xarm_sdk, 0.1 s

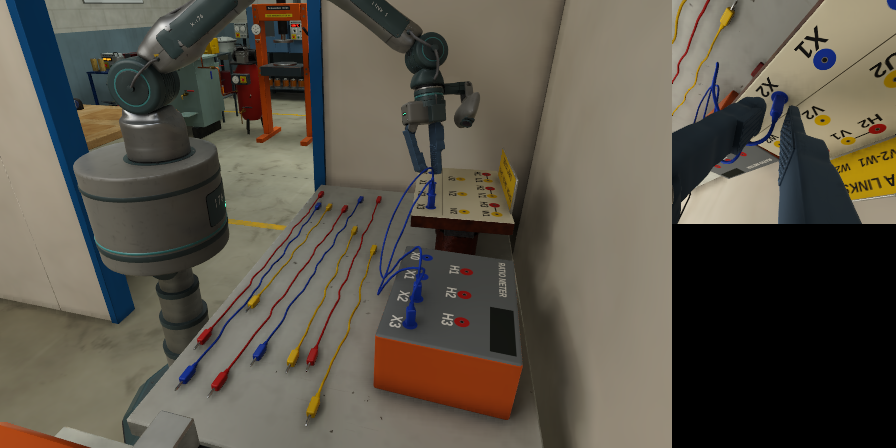R 704 -133 204, 9 -36 -93, 97 24 0, 20. Base. Camera 503 -1032 532, -2 89 -46, 100 1 -2
arm.set_servo_cartesian([703.7, -133.5, 204.0, -179.7, 21.7, 104.2])
arm.set_gripper_position(185)
base.move(0.0, 0.0, 0.0)

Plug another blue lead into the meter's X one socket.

arm.set_servo_cartesian([700.3, -123.2, 240.5, -172.9, 23.4, 111.8])
base.move(0.2, -0.2, 0.0)
